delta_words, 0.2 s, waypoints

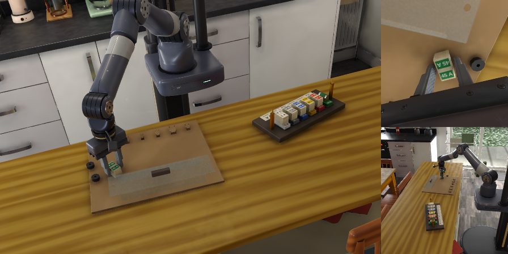R -311 790 919, -1 100 0, -73 -1 -68, 36. Base. Camera 823, -5 58 81, 100 9 0

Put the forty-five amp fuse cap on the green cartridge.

R left 1 close 36 B500500500
